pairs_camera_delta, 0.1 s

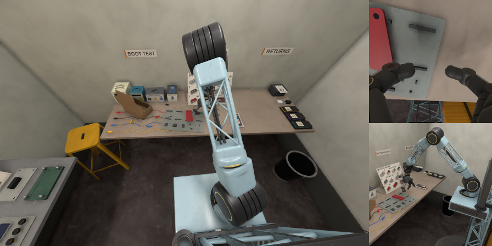R 157 -80 1045, 1 61 79, 100 -6 3, 51, tips 0 -38 160, 30 125 156, 0 36 162, -30 124 158. Camera 1639, 0 -61 -79

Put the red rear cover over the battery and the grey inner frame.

position x=-53 y=-3 z=+11 rotation rx=+0.1 ry=-0.2 rz=+0.0 grip=+1 thumb thumb_x=+0 thumb_y=+0 thumb_z=-1 index index_x=+0 index_y=+0 index_z=+0 middle middle_x=+0 middle_y=+0 middle_z=+0 ring ring_x=+0 ring_y=+2 ring_z=-2
